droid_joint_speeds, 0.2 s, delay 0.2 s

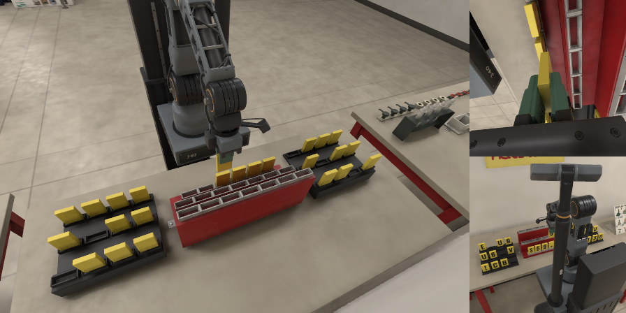R joints 0 -7 130 1 56 -89, 362 0 186, 1 1 -100, 100 -4 1, 11. Torso joints 473. Base. Camera 730 -173 658, -57 32 -76, 42 91 6

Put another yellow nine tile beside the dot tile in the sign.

[0.18, 0.24, 0.22, -0.05, -0.49, -0.14, 1.00, 0.000, 0.000, 0.000, 0.00]
